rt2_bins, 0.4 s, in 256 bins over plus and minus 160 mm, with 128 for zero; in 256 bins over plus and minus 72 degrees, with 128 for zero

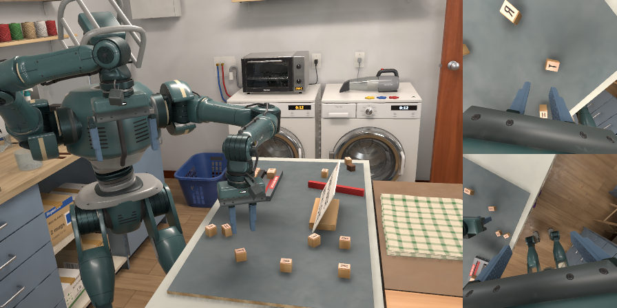R 479 -44 1174, 0 0 -100, 0 -100 0, 110. L 531 200 936, -2 0 -100, -27 -96 1, 36. Base. Camera 1383 -195 1456, -86 38 -33, 42 90 -7

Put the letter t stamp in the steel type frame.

0 128 128 128 128 128 128 0 149 111 125 128 128 131 172 128 128 128
